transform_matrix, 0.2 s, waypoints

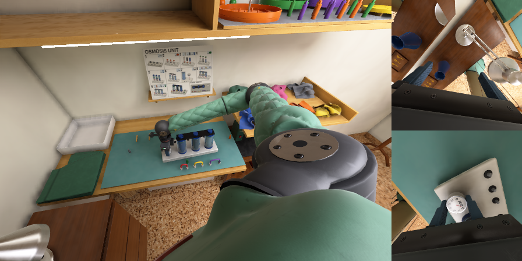R 637 -300 71, 0 0 -100, 73 -68 0, 43. L 470 496 514, 0 0 -100, 0 -100 0, 110. Base. Head -43 46. Camera 119 -53 840, 50 -47 -73, -68 -73 0
right matrix: 0.681 0.732 -0.003 0.637 0.732 -0.681 -0.003 -0.300 -0.004 -0.001 -1.000 0.071; gripper: 0.043
left matrix: 1.000 0.004 -0.003 0.470 0.004 -1.000 -0.004 0.496 -0.003 0.004 -1.000 0.514; gripper: 0.110
base: 0.000 0.000 0.000
head: -0.746 0.808

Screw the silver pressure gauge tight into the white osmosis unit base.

right matrix: 0.942 0.337 0.000 0.637 0.337 -0.942 -0.009 -0.300 -0.003 0.008 -1.000 0.071; gripper: 0.039
left matrix: 1.000 0.003 -0.003 0.470 0.003 -1.000 -0.003 0.496 -0.003 0.003 -1.000 0.513
head: -0.744 0.807
